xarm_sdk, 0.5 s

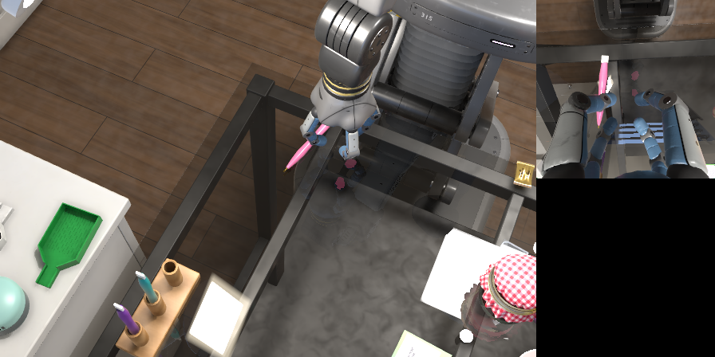R 347 -70 51, -1 0 -100, 74 67 0, 35, tips 0 -25 122, 24 0 122, 0 24 122, -24 0 122. Camera 815 63 838, -41 -22 -89, -44 90 -2
arm.set_servo_cartesian([347.3, -70.5, 51.1, -179.8, -0.5, 132.3])
arm.set_gripper_position(239)
arm.move_thumb(0.0, -24.5, 122.0)
arm.move_index(24.3, 0.0, 121.7)
arm.move_middle(0.0, 24.3, 121.7)
arm.move_ring(-24.3, 0.0, 121.7)

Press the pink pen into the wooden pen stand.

arm.set_servo_cartesian([344.9, -109.2, 18.1, -180.0, -0.3, 121.3])
arm.set_gripper_position(266)
arm.move_thumb(0.0, -26.5, 123.3)
arm.move_index(26.4, 0.0, 122.9)
arm.move_middle(0.0, 26.4, 122.9)
arm.move_ring(-26.4, 0.0, 122.9)
